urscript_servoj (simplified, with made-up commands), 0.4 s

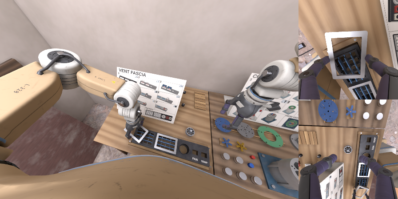R joints 123 48 -119 133 -73 14 3, 297 -303 250, 0 0 -100, -98 21 0, 50, tips 0 -34 146, 0 33 146. L joints 84 4 -112 107 -70 -13 -22, 274 94 80, 0 0 -100, 83 -56 0, 78, tips 0 46 146, 0 -49 147. Torso joints 607. Base. Camera 89 4 646, 58 5 -81, 8 -100 0
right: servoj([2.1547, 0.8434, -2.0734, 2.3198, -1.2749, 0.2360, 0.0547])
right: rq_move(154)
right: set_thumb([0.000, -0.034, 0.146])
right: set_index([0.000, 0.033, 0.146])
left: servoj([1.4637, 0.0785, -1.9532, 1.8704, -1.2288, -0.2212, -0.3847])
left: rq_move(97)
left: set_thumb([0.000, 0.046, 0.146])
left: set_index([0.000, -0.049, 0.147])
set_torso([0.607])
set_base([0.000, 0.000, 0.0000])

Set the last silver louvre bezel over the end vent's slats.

right: servoj([2.1556, 0.8411, -2.0723, 2.3188, -1.2746, 0.2383, 0.0563])
right: rq_move(153)
left: servoj([1.4461, -0.0995, -1.9866, 1.7955, -1.1987, -0.2157, 0.0906])
left: rq_move(127)
left: set_thumb([0.000, 0.029, 0.145])
left: set_index([0.000, -0.024, 0.145])
set_base([0.000, 0.000, 0.0001])
